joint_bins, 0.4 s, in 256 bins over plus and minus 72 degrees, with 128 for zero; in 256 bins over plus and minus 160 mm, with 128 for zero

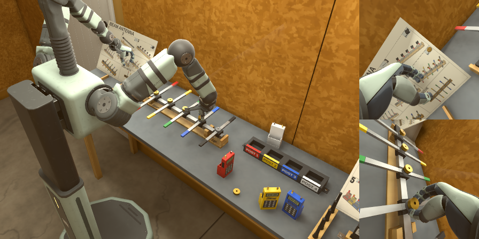R joints 130 18 -17 106 -37 -3 -60, 499 -260 90, 1 1 -100, 73 69 1, 21, tips 12 22 104, 21 57 106, 5 55 105, -8 34 55. L joints 147 17 -4 118 2 8 -17, 515 278 166, -1 0 -100, -100 -1 1, 37, tips 13 -14 104, 20 -64 106, 5 -64 105, -9 -34 56. Torso joints 782. Base. Camera -380 -960 1031, 55 53 -65, 68 -73 -2

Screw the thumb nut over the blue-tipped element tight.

131 125 130 135 136 140 140 0 130 146 121 126 119 125 128 119 124 128 128 126 128 128 128 128 128 128 128 115 128 128 128 128 128 128 128 128 128 128 128 128 128 128 128 128
